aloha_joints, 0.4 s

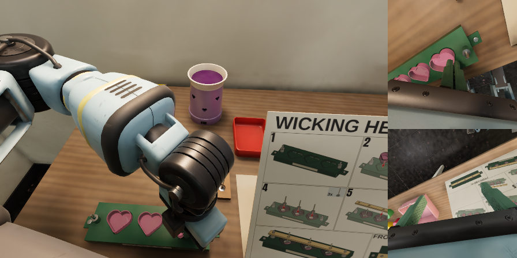R joints 56 119 5 123 130 -100 31, 302 -407 310, 0 0 -100, 0 100 0, 110. L joints 123 22 -98 130 -88 85 75, 306 63 45, -9 6 -99, -55 -84 0, 1. Torso joints 343. Base. Head 16 48. Camera 211 22 451, 64 18 -74, 27 -96 0
[2.142, 0.383, -1.706, 2.276, -1.528, 1.492, 1.308, 0.01, 0.986, 2.075, 0.088, 2.142, 2.269, -1.745, 0.544, 1.00, 0.343, 0.000, 0.000, 0.000, 0.277, 0.837]

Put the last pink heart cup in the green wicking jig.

[2.128, 0.381, -1.720, 2.274, -1.550, 1.485, 1.309, 0.00, 0.986, 2.075, 0.088, 2.142, 2.269, -1.745, 0.544, 1.00, 0.343, 0.000, 0.000, 0.000, 0.276, 0.837]
